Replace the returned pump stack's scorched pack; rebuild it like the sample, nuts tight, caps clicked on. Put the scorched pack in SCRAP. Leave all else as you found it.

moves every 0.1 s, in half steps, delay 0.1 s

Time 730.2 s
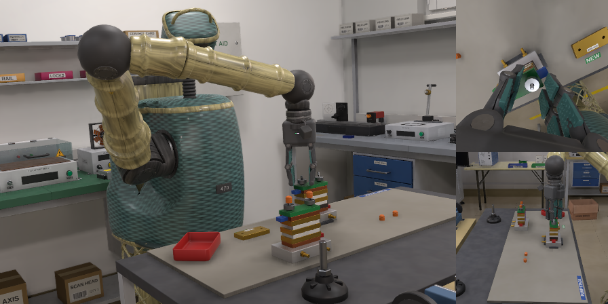C508 R542563585500600500405500531037e435477538

R499498502500608500500e502448541
R500500500499608502500
R500500500501608503500e504444553
R502498501500608500500e503446555
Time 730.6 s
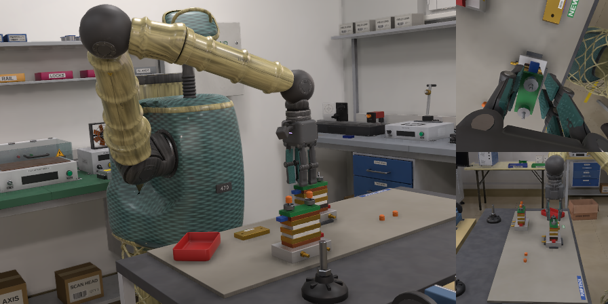C508 R542563585500600500459500591037e435465547

R502498501500608500500
R500498500500608500500e509440567
R500498500500608500500
R500498500500608500500e516444578
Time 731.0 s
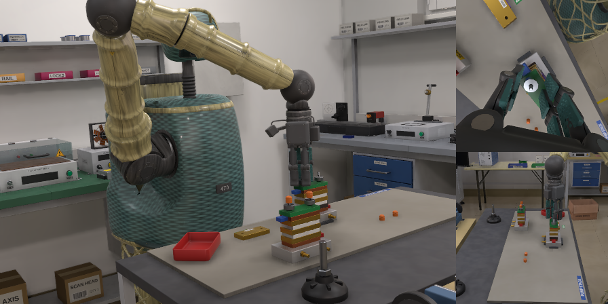C508 R542563585500600500539500592037e437453561

R500498500499608502500
R500500500499608502500e525448588
R502500501500608500500
R500500500500608500500e530454597
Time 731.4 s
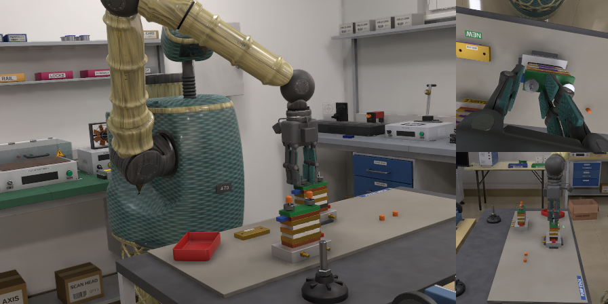C508 R542563585500600500594500534037e441440579

R500498500500608500500
R502498501500608500500e537466601
R502498501500608500500
R501500498500594500500e538480589
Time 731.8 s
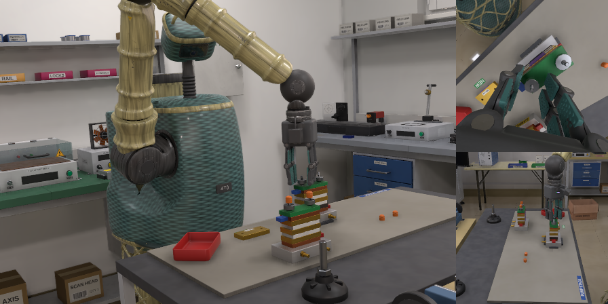C508 R542562585500600500588500453037e449431601

R500500500500570500500
R500500500500542500500
R500500500500518500500
hold
